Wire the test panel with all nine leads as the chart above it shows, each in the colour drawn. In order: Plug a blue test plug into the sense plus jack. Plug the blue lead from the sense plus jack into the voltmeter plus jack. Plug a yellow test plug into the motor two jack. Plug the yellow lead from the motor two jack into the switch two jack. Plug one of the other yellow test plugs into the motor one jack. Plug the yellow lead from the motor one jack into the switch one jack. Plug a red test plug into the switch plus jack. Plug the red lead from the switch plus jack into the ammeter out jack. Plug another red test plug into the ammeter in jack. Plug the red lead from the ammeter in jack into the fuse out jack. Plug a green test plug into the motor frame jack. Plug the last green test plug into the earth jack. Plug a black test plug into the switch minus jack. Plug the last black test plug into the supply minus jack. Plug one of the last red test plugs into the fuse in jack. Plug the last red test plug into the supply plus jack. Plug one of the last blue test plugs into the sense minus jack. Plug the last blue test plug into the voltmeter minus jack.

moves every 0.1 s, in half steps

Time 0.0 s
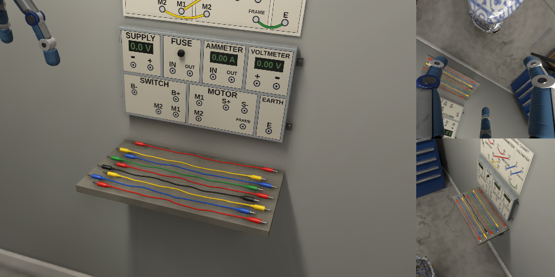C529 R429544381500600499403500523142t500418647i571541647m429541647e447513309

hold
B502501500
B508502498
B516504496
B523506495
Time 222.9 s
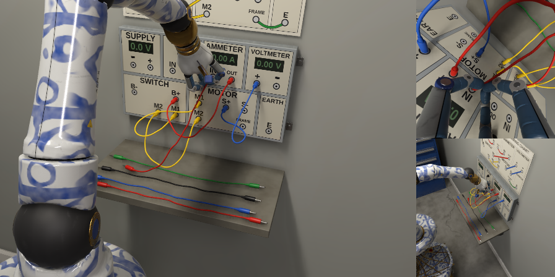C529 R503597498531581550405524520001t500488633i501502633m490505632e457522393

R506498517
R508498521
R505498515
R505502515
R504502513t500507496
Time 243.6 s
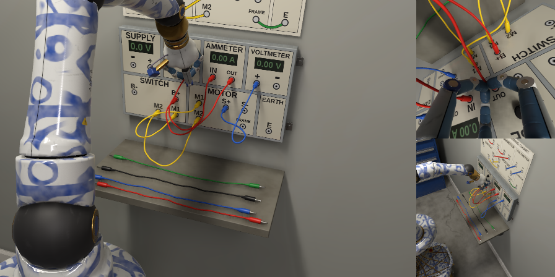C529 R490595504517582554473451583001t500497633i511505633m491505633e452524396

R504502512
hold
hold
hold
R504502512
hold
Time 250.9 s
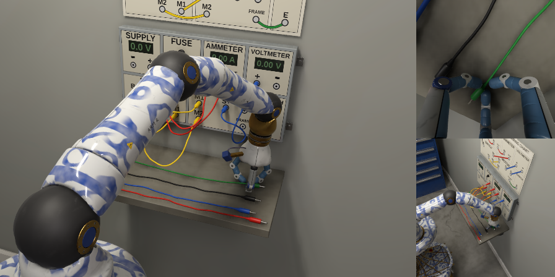C529 R535664478491599505508495600014t500485633i513508633m487508633e487566425

Rt500499500i495497500m500499500
Ri495497500
Ri495497499m499500500
Ri495497499
R500502500i495497499
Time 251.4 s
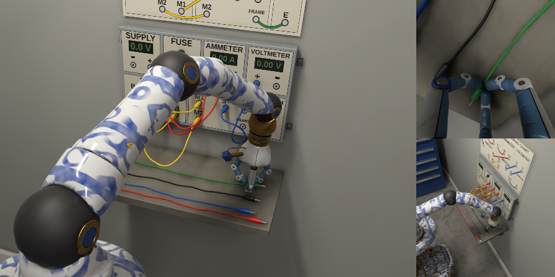C529 R535664478491599505508495600010t500484632i507504633m487508632e487566425

Ri495497499
Ri496497500
Ri500499500m501500500
Rt500503499i497498497m504498498
Rt500506497i495497494m507496496
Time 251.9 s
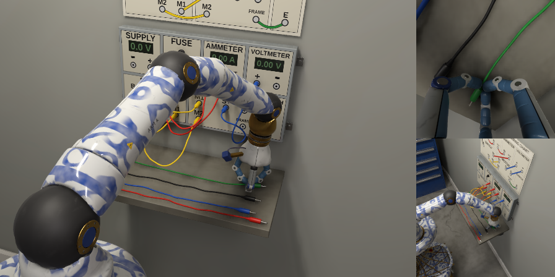C529 R535664478491599505508496600005t500485632i503501632m489507631e487566425

Rt500507497i493496494m508495495
Ri493496494
Rt500504499i495497497m503498499
Rt500502499i497498498m501499500
hold
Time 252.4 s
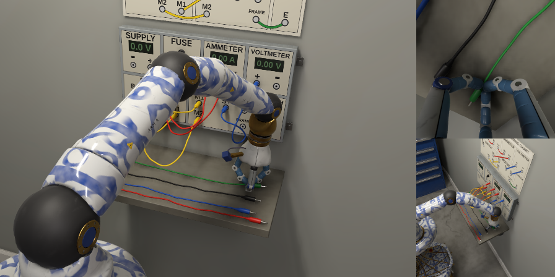C529 R535664478491599505508496600003t500486632i503502632m490506631e487566425

R501502502i496497498
Rt500503499
R500502500i496497497
Rt500504498i495497496m503498498
Rt500505498i494496496m504498498
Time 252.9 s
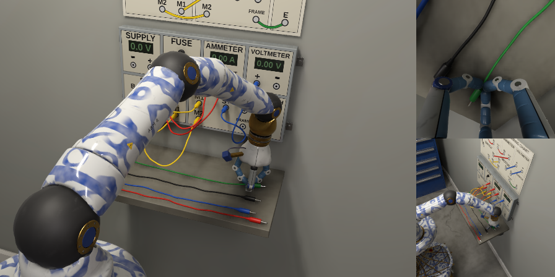C529 R535664478491599505508496600003t500486632i503502632m490506631e487566425

Ri493496495m505497497
Rt500506497i492495494m506496496
Ri491495493
hold
Rt500506497
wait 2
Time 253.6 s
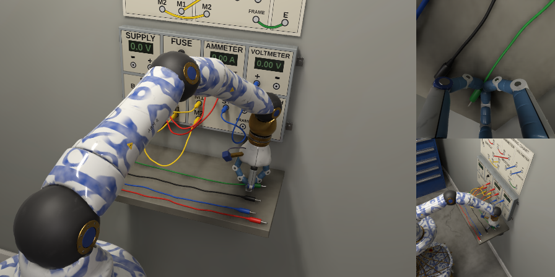C529 R535664478491599505508496600002t500487632i502502632m491505631e487566425

R500498500
R500492500
R500484500503498501500i492495494m505497497
R500478496505494502500t500504498i495497496m503498498
R500476491508486503500t500503498i495497497m502499499
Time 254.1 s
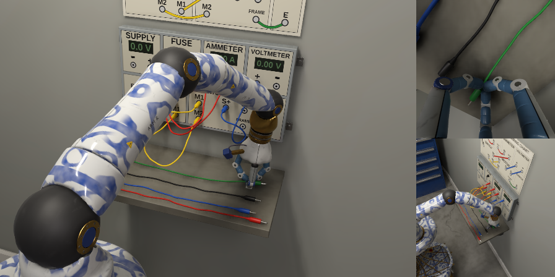C529 R535661478490599507506494600002t500487633i503502633m491505631e487564423

R499474489513482505500
R498478487517476507500
R499482485520472508500m503498498e518472473
R499486485521468507500t500504498
R497486486523468506500i494496495
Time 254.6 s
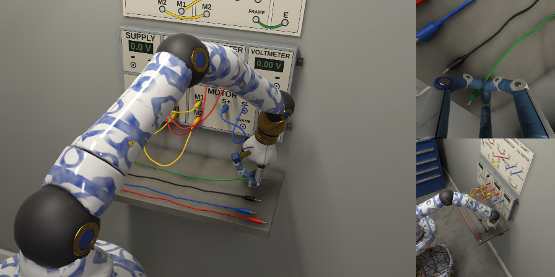C529 R534656474481596520482476595003t500486633i503502633m491506632e491556417

R497484486525468505500t500505497i493496495m504497497
R497480490525470505500t500506497i492495494m505497497
R496480493527470505500t500506496i492495493m506496496
R497478495527470505500t500507496i491494492m507496495
R497478495529472504500
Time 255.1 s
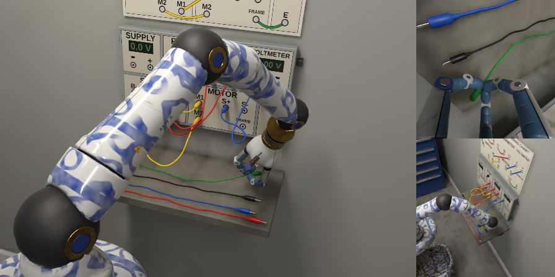C529 R533651473470588535459454579001t500487633i502502633m491505631e498551408

R497478499529472504500
R497478504530472501500
R496480509530472501500
R495480513531474500500
R495480518530476498500i491495493m506496496
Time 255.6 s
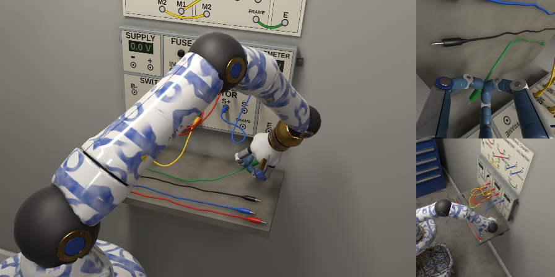C529 R532645475459577549443436552001t500487633i502502633m491505631e505551401

R495480521530476498500t500506497i492495494m505497497
R491480522530478497500t500504498i495496496m503498498
R483480524525482496500
R475478526521484496500m503498498
R466476526516488496500
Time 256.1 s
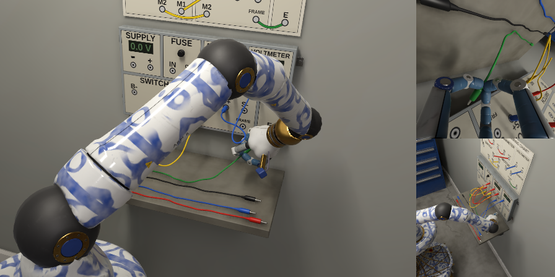C529 R527639482452566557434430526002t500487633i502502633m491506632e509552398

R461476526512490496500
R462478523507494496500
R468482520504496498500
R478486513502498499500
R484490508502498499500
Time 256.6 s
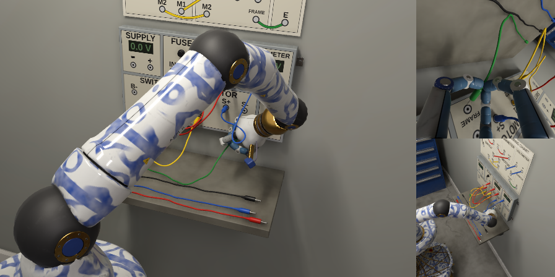C529 R520635487451565558431430520002t500487633i502502633m491506632e506549398

hold
R496498502
hold
hold
R507496505
R514492511
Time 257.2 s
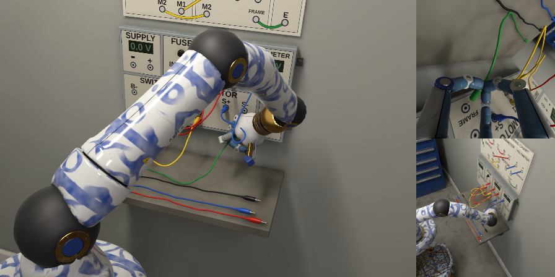C529 R520634488451565558431430519002t500487633i502502633m491506632e505549399

R513494513
R507496514e495510513
R503498510
hold
hold
hold
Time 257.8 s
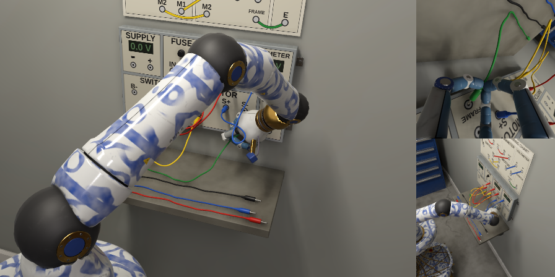C529 R521633491451565558431430519002t500487633i502502633m491506632e505551401

hold
R501500502501500497500
R501500506
R499500507
R499500507
R499498507
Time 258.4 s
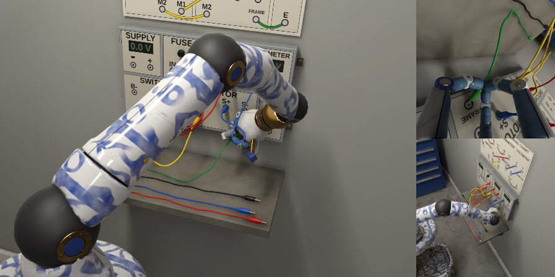C529 R521633492451565558430431519002t500487633i502502633m491506632e505551402

R500498509
R500500509
R499500507
R502498499
R501498497i494496496
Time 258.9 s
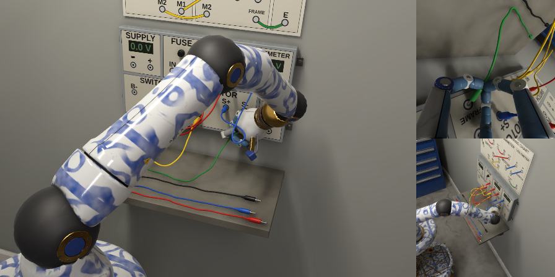C529 R521633493451565558430431519002t500487633i502502633m491506632e505552402

hold
R500500500
hold
hold
R504498498502502499500
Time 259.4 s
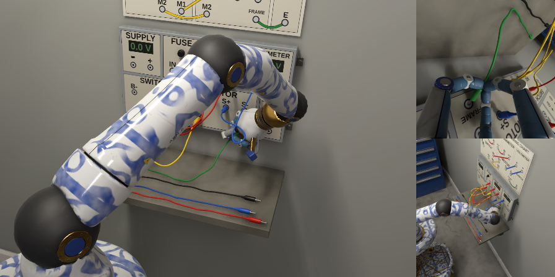C529 R521633493451565558430431519002t500487633i502502634m491506632e505552402

R506494495506506499500
R508490494510508497500
R512486492512512496500
R513486494512512496500t500505497i493495495m504497497
R513486496512512496500t500506496i492495494m505497496
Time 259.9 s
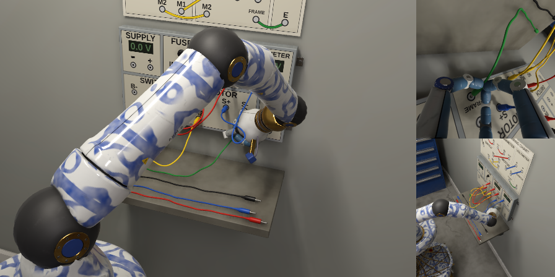C529 R523631492457561566430431519002t500487633i502502634m491506632e505548397

R511490499510510497500i492495493m506496496
R507492501505506497500t500507495i491494492m507496495
Ri490494492
R502498504502500499500m507496495
hold
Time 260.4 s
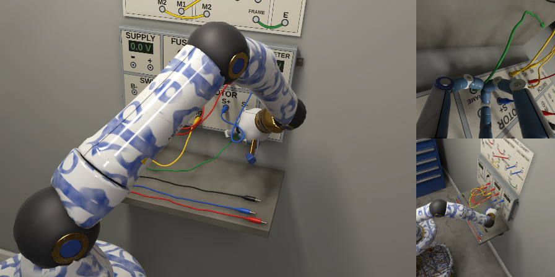C529 R525629491462558572430431519001t500487633i502502633m491505632e505545394

hold
hold
hold
R503500510
R505500515
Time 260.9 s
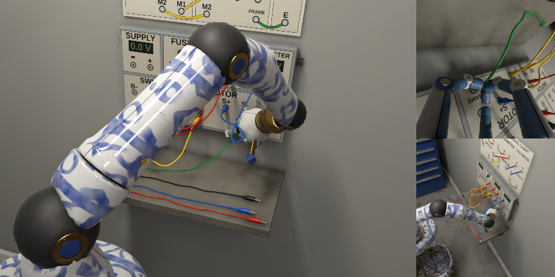C529 R525629491462558572430431519001t500487633i502501633m491505632e505546395

R505502515
R504502513
R503500514t500507496
R503500514
hold
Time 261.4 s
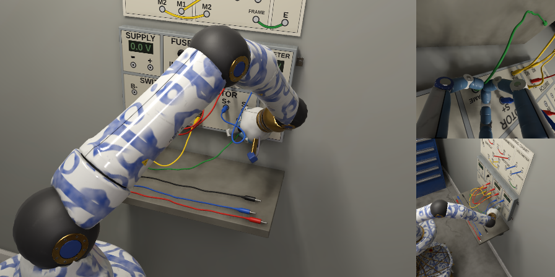C529 R526629493462558572430431519001t500488632i503502633m492505631e506547396

hold
hold
R502500513
hold
hold
hold
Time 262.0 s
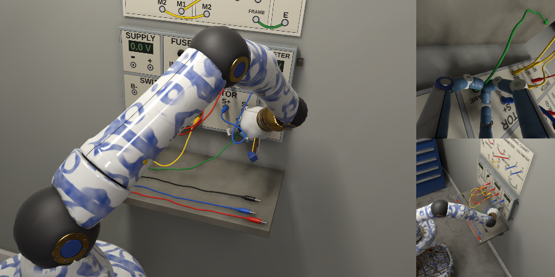C529 R526629493462558572430431519001t500488633i502501633m492505631e506547396

R499502507
hold
hold
R502502508
R503502510
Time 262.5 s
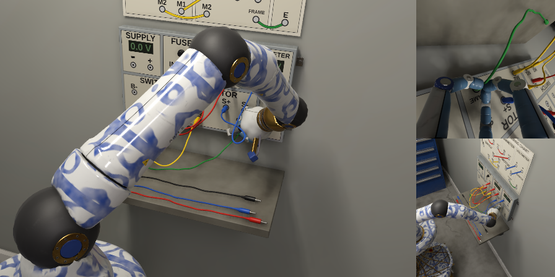C529 R526629494462558572430431519001t500488633i502502633m492505631e506547396

R503502510
R504502512
hold
R504502512
hold
R504502512500500500500
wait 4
R502502513
hold
R503500514
hold
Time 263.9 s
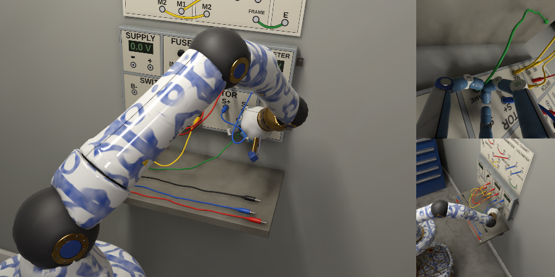C529 R527629494462558572430431519001t500488632i502502633m492505631e506548396

hold
R502502513
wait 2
Rt500505497i492495494m505496496
R503500510t500501498i501500497m500499498
R503500505t500495500i510506500m494503501
R504498500500500500500t500493501i514508501m492504502
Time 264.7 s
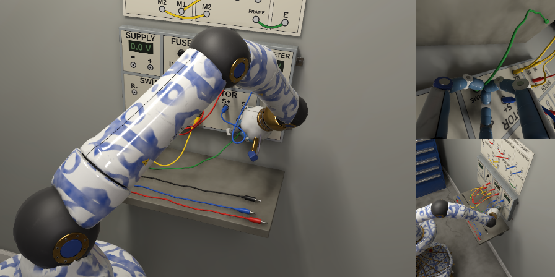C529 R527629494462558572430431519007t500486631i507504631m490507631e506547396

R508496489t500492501i515508501
R514500479t500493502i508504500
R519504466t500498500i503501500
R526510454t500501500
R529518441497498499500
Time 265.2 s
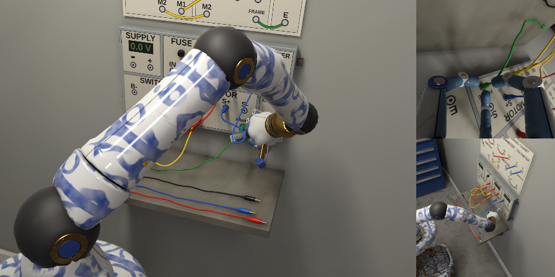C529 R531629487462558572430431519023t500480632i517510632m484509633e508547393

R530524429496498497500i499500500
R522528418493500495500
R515528412490500494500
R501526412484498490500
R490524416478498487500
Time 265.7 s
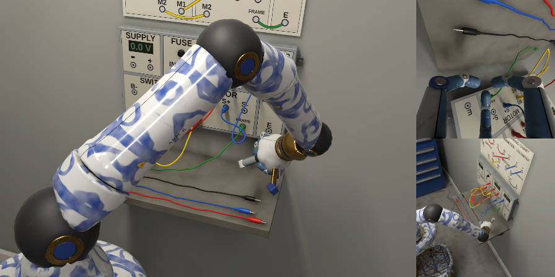C529 R536636466465565568427436524022t500481632i516510632m484509633e509542384

R474518421474498484500
R464516428471496481500
R454514438465496479500
R443512448462496478500
R429510461464496478500
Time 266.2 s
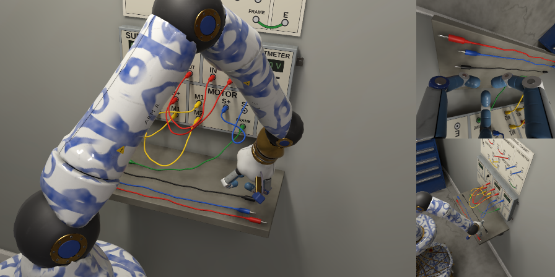C529 R526641448477585547417457536022t500481632i516510632m484509633e494530382

R420510475464494478500
R408510490464492478500
R396508502465492479500
R386508514468490480500e406486535
R384508522471488481500
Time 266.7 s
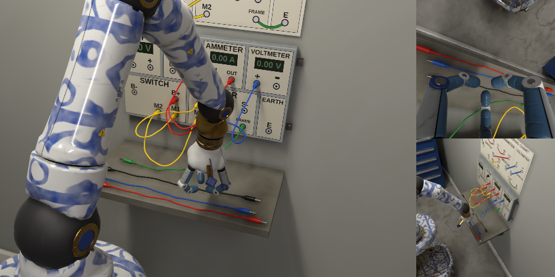C529 R499644445493598517408487538022t500481632i516510632m484509633e472523388

R382508527476488483500
R384508531479488486500
R385510535484488490500
R388510540487486493500
R391510541491486496500
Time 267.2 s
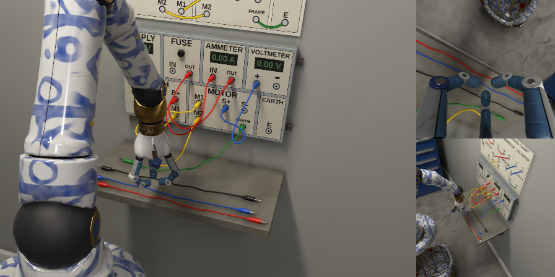C529 R470646453503600501404503528022t500481632i516510632m484509633e455524396

R392508543494486496500e446518531
R396508547495486498500e447524533
R401508553495486498500
R411510564496488500500
R423510574497488499500
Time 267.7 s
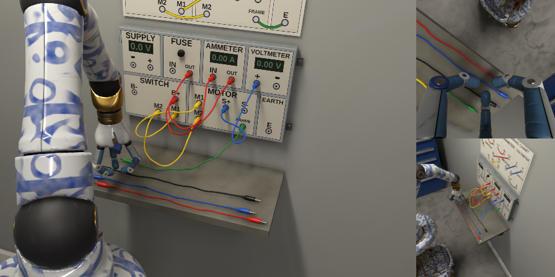C529 R445649467506600497402506516022t500481632i516510632m484509633e442531406

R436512583500488500500
R453512590501490502500
R475512593501492502500
R493510590501494502500
R513510585
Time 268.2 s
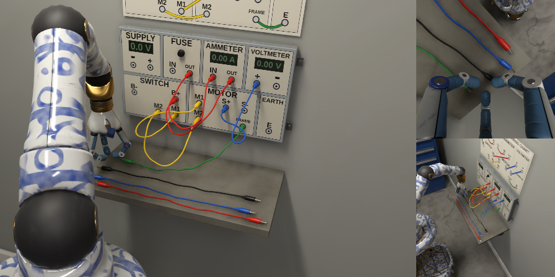C529 R436652490506600496401507508022t500481632i516510632m484509633e438547420

R528508575503498501500
R537506562
R537504547
R528504533
R517502521
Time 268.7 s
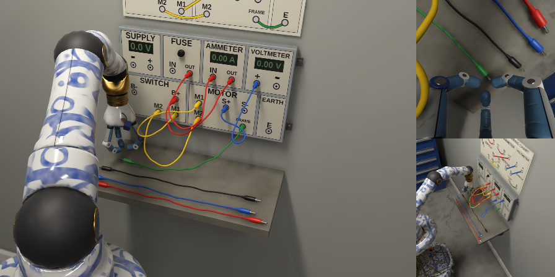C529 R443654503506600496400506508022t500481632i516510632m484509633e443560429

R509500509
hold
R500500500
hold
R502500499
R507504496500498500500
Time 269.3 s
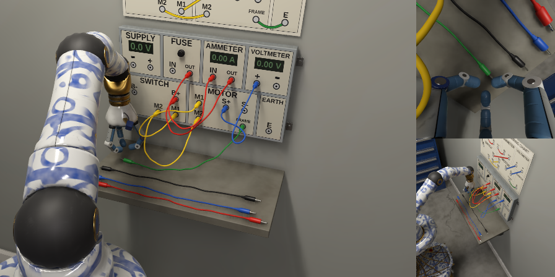C529 R445654504506600497400506508022t500481632i516510632m484509633e443561430

R514510493500496500500
R521518489500494500500
R529526486500494500500
R527532487500496500500
R521532489500496500500e501504502
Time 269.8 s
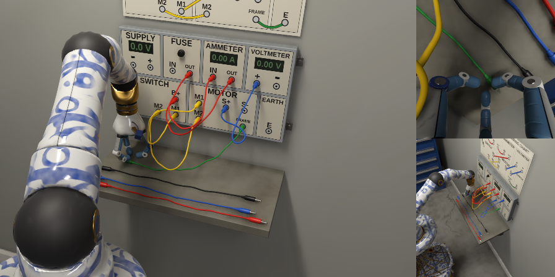C529 R451660501506600497400506503022t500481632i516510632m484509633e446560430

R510526493e495506503
R503520496e497508504
R502514499
R502508499
hold
hold
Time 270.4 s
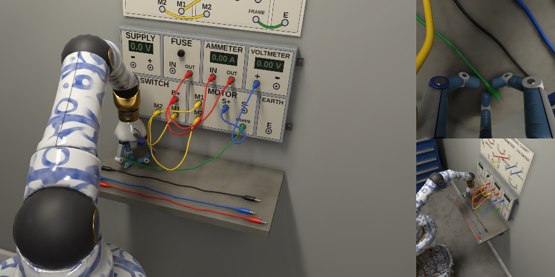C529 R451664500506600497400506502022t500481632i516510632m484509632e446561430

hold
Rt500505500i496497500m504498500
hold
Ri496497500
Rt500504500i501500500m499500501
Rt500504500i501500500
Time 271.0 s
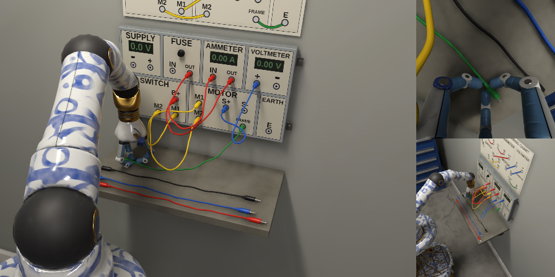C529 R451664500506600497400506502014t500486633i514508633m487508632e446561430

Rt500504500
Rt500505500
Rt500505500
Rt500505499
Rt500505499
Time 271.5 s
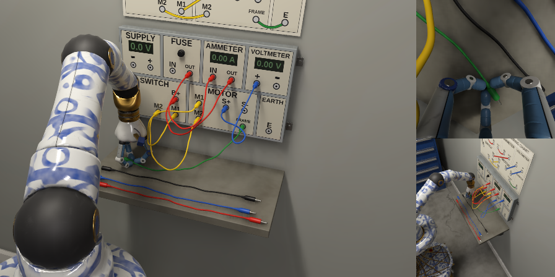C529 R451664500506600497400506502011t500493633i514508632m486508632e446561430

Rt500505500
Rt500504500
Rm500500501
Rt500502498i496498498m504498498
Rt500504497i493496496m507496497
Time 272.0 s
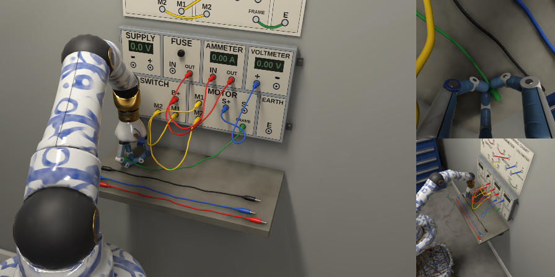C529 R451664500506600497400506502006t500498632i514508632m487507632e446561430

Rt500505496i491495495m508495495
hold
Ri495496497m505497497
R502500499t500502499i498498499m502499499
Rt500501500m501499500
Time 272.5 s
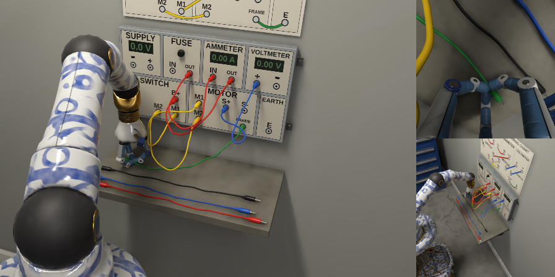C529 R452664500506600497400506502000t500499631i510507631m490506631e446562430

hold
R500502500m502499499
Rt500502499
Rm503498499
Rt500503498i497498498m504498498
Ri496497497
Rt500504498i495497497m505497497
R500498500t500505497i494496496m506496496
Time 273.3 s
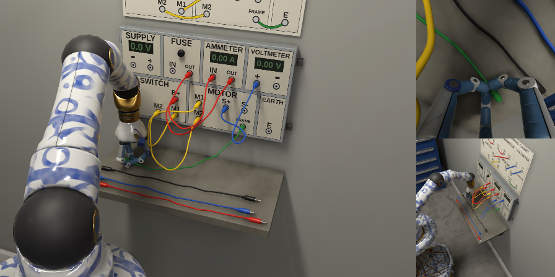C529 R452664500506600497400506502000t500499631i510507631m490506631e446562430

R500492500
R498482492m505497497
R498474479504504503500t500502499i497498498m503498499
R499468458507508505500i498498499m502499499
R503466434509514509500
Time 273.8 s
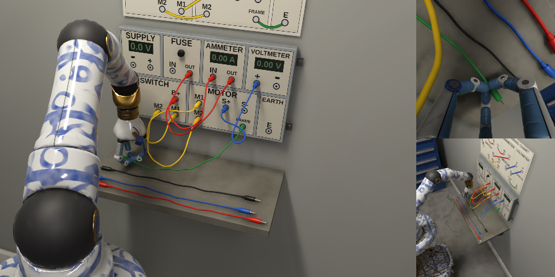C529 R451659494504600500400504507001t500499632i510507632m490506632e446554426

R510470412511520513500
R521478398514524515500t500503498i497497497m504498498
R534484394512528516500i496497497m505497498
R549486400511532517500t500504497i495496496m505497497
R562486413509534518500t500505497i494496496m506496496
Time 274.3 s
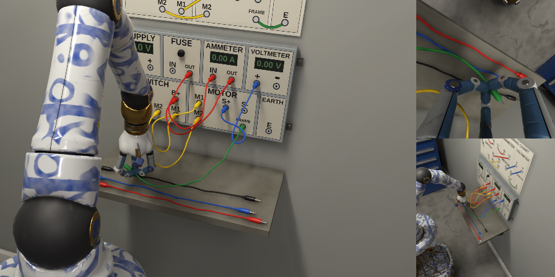C529 R459654469492599514405488530000t500499632i510506632m490506632e455532408

R573484426507534519500t500505496i493496495m507496495
R581484438504536518500t500506496i493495495
R588482447504536518500t500504498i496497497m505497497
R589480454504534518500t500502499i498498499m503498499
R586478457504534521500e546490462
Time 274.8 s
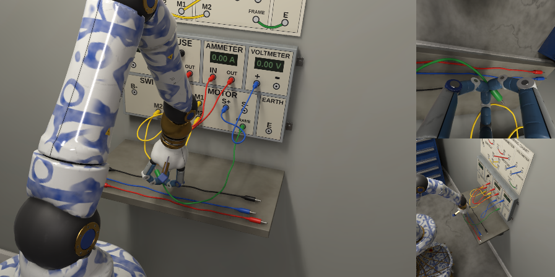C529 R480649455482595524423471557000t500499632i510506632m490506632e471525393

R580474463503534523500
R572468469503532523500t500503498
R566464472504530525500
R563462473504530525500
R562462476504530525500i496497497
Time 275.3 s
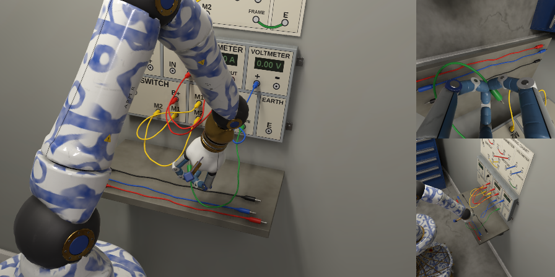C529 R498640447470589534450455575000t500499632i510506633m490506632e479523385

R560462477503530528500t500504497m505497497
R562462476503530528500i495496496
R562462476504530527500t500505497i494496496m506496496
R565464479504530527500t500506496i493496495m507496495
R572468487503528530500i493495494m508495494
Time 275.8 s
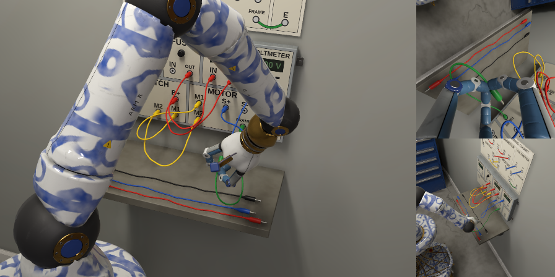C529 R514629442460580546485445582000t500500632i509506632m490506632e486525380

R582476495503526530500i493495494m508495495
R592482506504524531500
R590490520503520530500t500506496
R581498538504518525500
R562508561504514518500
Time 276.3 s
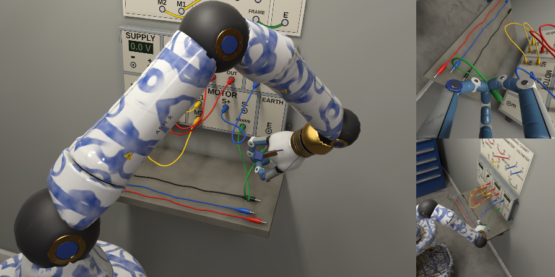C529 R534626445452568555512443581000t500500632i509506632m491506632e503536382

R540514581504508512500
R521520592503504505500
R508524597
R498526590
R493526580
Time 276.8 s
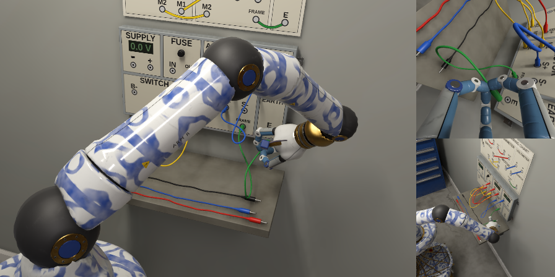C529 R540632469450565557518443580000t500500632i509506632m491506632e511550393

R491524567
R491522558
R493518544
R495512530t500505496i494495495m507496495
R496506515t500504497i495496496m506496496
